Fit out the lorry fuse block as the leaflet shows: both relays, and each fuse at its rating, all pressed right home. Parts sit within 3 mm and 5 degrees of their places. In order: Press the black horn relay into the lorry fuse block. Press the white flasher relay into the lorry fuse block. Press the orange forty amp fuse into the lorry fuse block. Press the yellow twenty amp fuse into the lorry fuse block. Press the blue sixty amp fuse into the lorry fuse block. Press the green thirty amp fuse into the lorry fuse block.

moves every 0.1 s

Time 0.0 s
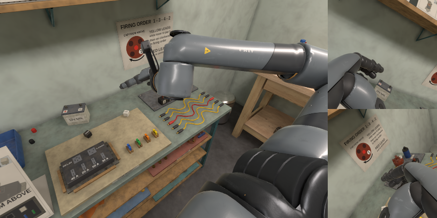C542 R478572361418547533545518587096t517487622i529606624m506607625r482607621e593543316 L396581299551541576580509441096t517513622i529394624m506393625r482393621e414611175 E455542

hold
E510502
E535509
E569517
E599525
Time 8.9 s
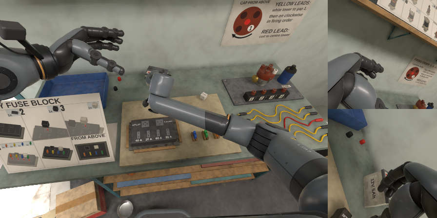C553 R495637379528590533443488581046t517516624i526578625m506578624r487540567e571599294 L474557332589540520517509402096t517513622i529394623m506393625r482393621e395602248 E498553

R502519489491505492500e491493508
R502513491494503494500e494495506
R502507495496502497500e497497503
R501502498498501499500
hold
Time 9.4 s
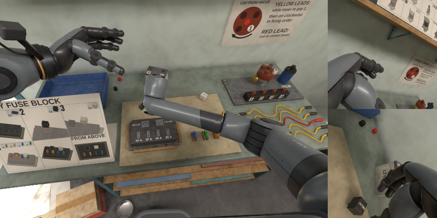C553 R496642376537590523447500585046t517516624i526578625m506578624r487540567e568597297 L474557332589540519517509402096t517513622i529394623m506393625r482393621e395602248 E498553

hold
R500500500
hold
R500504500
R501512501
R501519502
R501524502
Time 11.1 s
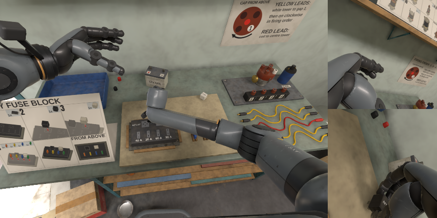C553 R496657376537590523447500585027t517525624i525568625m506569624r487540567e565600294 L474557332589540519517509402096t517513622i529394623m506393625r482393621e395602248 E498553

Rt500499500i500500499m500498500
Rt501511497i500495498m500496498r500500499
Rt502525492i499489497m500490496r500500497
R501497500500499500500t504536485i499483495m500485493
R501489500500496501500t504534486i499482495r500500497
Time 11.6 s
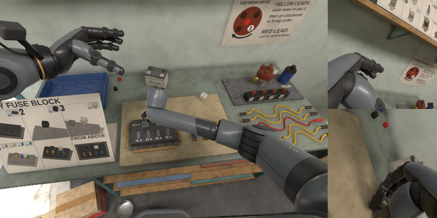C553 R497657376536590523446500584022t517528623i525567624m506567624r487540564e566600294 L474557332589540519517509402096t517513622i529394623m506393625r482393621e395602248 E498553

R501483500499490502500i498482494m500483493r500500497
R501481499497480502500r500500497e526486506
R502481499496473503500r500500497e531480508
R502481499496471503500
R501482497496471503500r500501497
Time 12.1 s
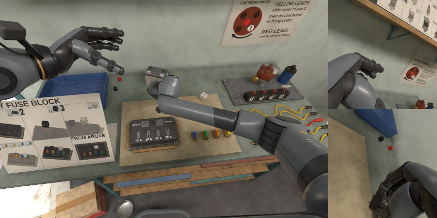C553 R497647376522593530419501558022t516528623i525566625m506567624r487540560e578592297 L474557332589540519517509402096t517513622i529394623m506393625r482393621e394602248 E498553

R499483494496471502500
R497485491497471502500
R496488489497470501500r500501499
R495492486497470500500
R495495484497471500500
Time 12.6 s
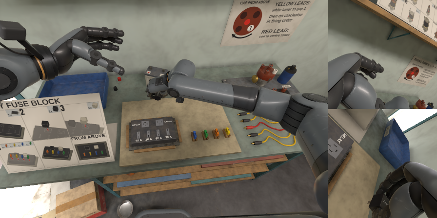C553 R494640371503595532400501506022t516528623i525566625m506567624r487542557e586577302 L474557332589540519517509402096t517513622i529394623m506393625r482393621e395602248 E498553

R495499483498471500500
R494500483498470500500
R493501483498470500500
R493501484499470500500
R493501484500470501500
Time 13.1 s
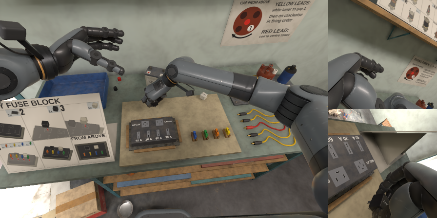C553 R491640362486595527412500452022t516528623i525566625m506567624r487542557e582575305 L474557332589540519517509402096t517513622i529394623m506393625r482393621e395602248 E498553

R494501483500470501500
R494501483501470501500
R493501484501471501500
R493502484501471501500
R494503484501470502500
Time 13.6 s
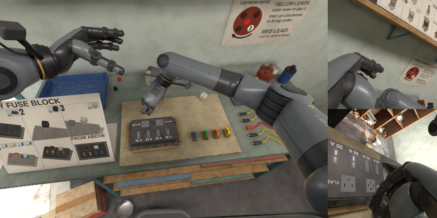C553 R487640354471594518446500416022t516528623i525566625m506567624r487542557e571577308 L474557332589541519517509402096t517513622i529394623m506393625r482393621e395602248 E498553

R494503484501471503500e478498505
R494503485501472504500e477497505
R494503485500472504500e475499503
R494502486500473504500e475499502
R495502489500478504500e480499501
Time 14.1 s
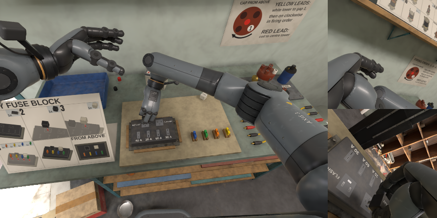C553 R483642344458591498503500400022t516528623i525566625m506567624r487542557e559577309 L474557332589541519517509402096t517513622i529394623m506393625r482393621e395602248 E498553

R497502494500489502500
hold
hold
R501503501499500500500
R501506501497500501500
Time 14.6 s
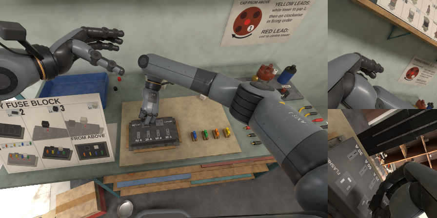C553 R482643342457590493514499401022t516528623i525566625m506567624r487542557e555577309 L474557332589541519517509402096t517513622i529394623m506393625r482393621e394602248 E498553

R500506500498500501500
R500505500
R500504500
R501504500t506533487i498481494r500501499
R501504500
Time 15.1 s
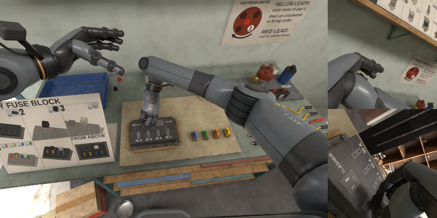C553 R483646342456589492514497401022t517528623i525566625m506566624r486542557e553578309 L474557332589540519517509402096t517513622i529394623m506393625r482393621e395602248 E498553

R500505500
hold
hold
hold
R501508500
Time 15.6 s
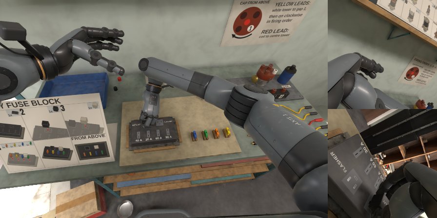C553 R482647342456589492514498401022t517528623i525566625m506566624r486543556e553578309 L474557332589540519517509402096t517513622i529394623m506393625r482393621e395602248 E498553

R501514500
R501516500
R501517500
R501516501t504534486i499482494
R501515501
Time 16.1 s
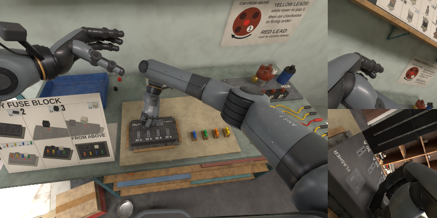C553 R482649343455589491514497401022t516528623i525566624m506566624r486543556e550579309 L474557332589540520517510402096t517513622i529394623m506393625r482393621e394602249 E498553

R501509501
R501503501
R500499501
R500497501
R501497500
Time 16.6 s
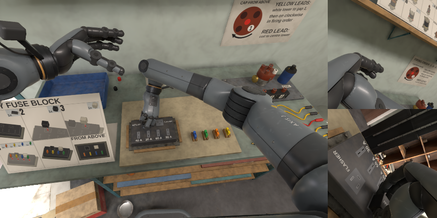C553 R482649342456589491513497401022t516528623i525566625m506566624r486543556e552579308 L474557332589540519517509402096t517513622i529394623m506393625r482393621e395602248 E498553

hold
hold
hold
R500499500t503526491i499486496m500487495
Rt501509498i500495499m500496499
Rt500499500i500501500m500501500
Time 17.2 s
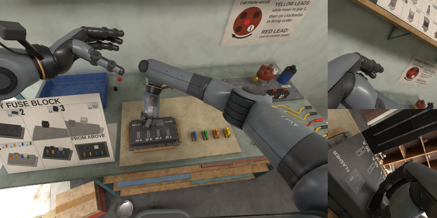C553 R482649342456589492514497401023t516527623i525567625m506567625r486543556e552579308 L474557332589540519517509402096t517513622i529394623m506393625r482393621e395602248 E498553

R500500501t500499500i500501500m500501500
Rt500499500i500502500m500501500
R501500500t500498500i500502500m500502500
Rt500494500i500505500m500505500r500499502
Rt500493500i501506499m500507499r500499505
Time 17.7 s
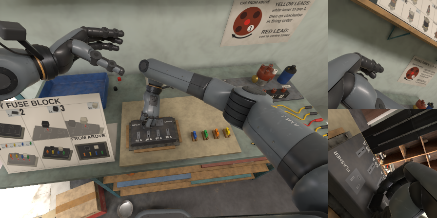C553 R483649342456589492513498401033t516522623i526572625m506572625r487542557e552579308 L474557332589540519517509402096t517513622i529394623m506393625r482393621e395602248 E498553

Rt501495500i500503500m500504500r500499505
R499496499t501498500i500501500m500501500r500499505
R499487499m500499500r500499505
R503478501500505500500t500496500i500504500m500503500r500499505e518491505
R510473505500517500500
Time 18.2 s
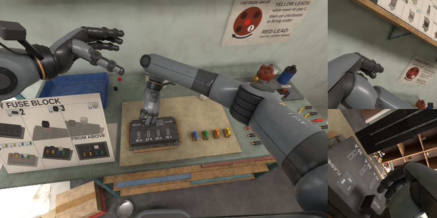C553 R484642343456590495507498400042t517517623i526576625m506576625r487541566e557577309 L474557332589540519517509402096t517513622i529394623m506393625r482393621e395602248 E498553

R519477510500526500500
R528488514499530501500
R532496517500530501500
R532500519500530500500e544499485
R532501520500530500500e540497484
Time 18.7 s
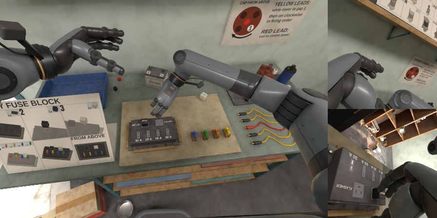C553 R499637353460590520452498412046t517516623i526578625m506578625r487541567e583577304 L474557332589540519517509402096t517513622i529394623m506393625r482393621e394602248 E498553

R531501519500529500500e536497483
R532501518500529500500e534497481
R532501519500530500500e531495481
R531500519500530500500
R531500519501529500500
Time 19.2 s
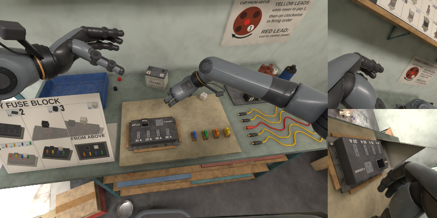C553 R517637364478590537412498452046t517516623i526578625m506578625r487541567e600574295 L474557332589540519517509402096t517513622i529394623m506393625r482393621e394602248 E498553

R530501520501529500500
R531501520500530500500
R531502520500530500500
R530503520500530500500
R530505520500530499500
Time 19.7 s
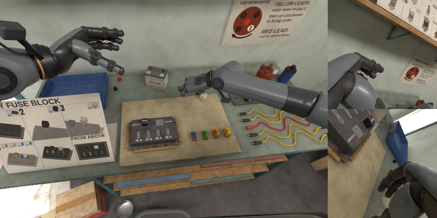C553 R533638374500590543400499502046t517516623i526578625m506578625r487541567e609571288 L474557332589540519517509402096t517513622i529394623m506393625r482393621e395602248 E498553

R529507520501529499500
R529510520501530499500
R528514519500530499500
R526516518500528500500
R522514516501524499500
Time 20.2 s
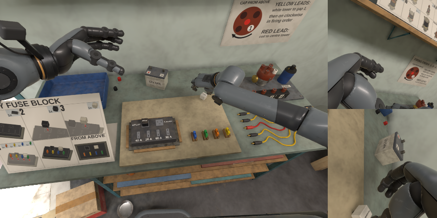C553 R550645386524590535418499558046t517516623i526578625m506578625r487541567e608581284 L474557332589541519517509402096t517513622i529394623m506393625r482393621e395602248 E498553

R516510511501517499500
R507505505500508499500
R502502501
hold
hold
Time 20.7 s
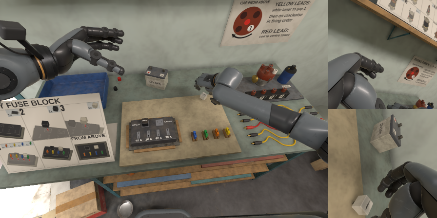C553 R553647388529590532425500566046t517516623i526578625m506578625r487541567e605585283 L474557332589541519517509402096t517513622i529394623m506393625r482393621e395602248 E498553

R500510499500501500500
R499519499501502500500
R499523500
R500521500t500504500i500497500m500497500
R500513499t500506500i500495500m500495500
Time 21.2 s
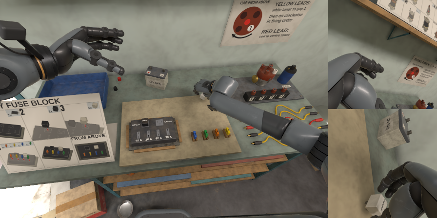C553 R553656387529590532426500568043t517517623i526577625m506576625r487541567e602590282 L474557332589541519517509402096t517513622i529394623m506393625r482393621e395602248 E498553

R500505500i499494500m500495500
R500501500t500504500i499494500m500495500
Rt500504500i499494500m500495500
Ri499494500m500495500
Rt500504500i499494500m500495500
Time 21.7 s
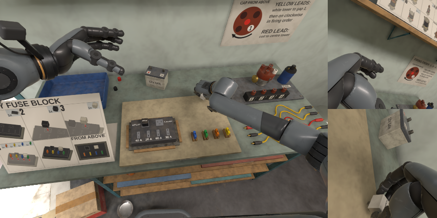C553 R553657388529590533426500568027t517524624i525567625m506568625r487541567e602591282 L474557332589540519517509402096t517513622i529394623m506393625r482393621e395602248 E498553

Rt500504500i499494500m500495500
Rt500499500i500499500m500495500
Rt501507499i500495499m500497499
Rt502521494i499489496m500492496r500500498
R500499500t504534488i499483494m500487494r500500497
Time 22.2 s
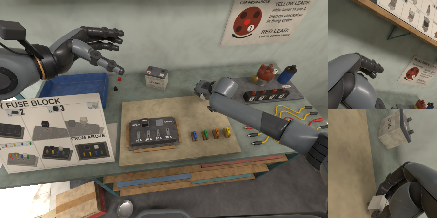C553 R553657387529590533426500568023t517525623i525564625m506565624r487541565e602591282 L474557332589540519517509402096t517513622i529394623m506393625r482393621e395602248 E498553

R500490500500499500500t504536486i499482493m500485493r500500497
R500478500500497500500t504536486i498480493m500483493r500500497
R498467498500493500500r500500497
R494463494500489500500r500500497e517470504
R483471485500486500500r500500497
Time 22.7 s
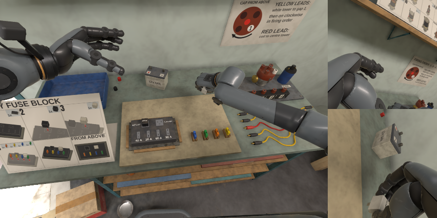C553 R551643386525589537418499558022t515526623i525564625m506565625r487541561e607582283 L474557332589540519517509402096t517513622i529394623m506393625r482393621e395602248 E498553

R471482476500485500500
R463492471500485500500t506536485r500501497
R461498469500485500500
R460501468500485500500
R460501468500484501500m500483492r500501499
